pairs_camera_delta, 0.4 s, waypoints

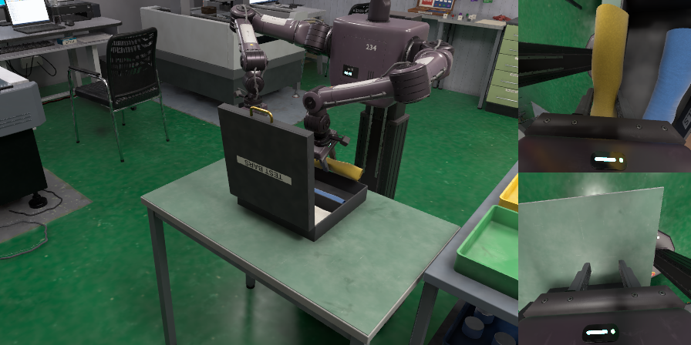R -24 -132 1621, -1 88 48, 67 -35 65, 52. L 245 -32 1522, 31 61 73, -58 73 -37, 39. Base. Camera 797, 1 -88 -48

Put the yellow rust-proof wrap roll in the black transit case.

R: position x=+1 y=+0 z=+0 | L: position x=-15 y=+11 z=-11 rotation rx=-0.1 ry=-0.1 rz=-0.1 grip=-8 | base forward=+0 left=+0 turn_left=+0.0
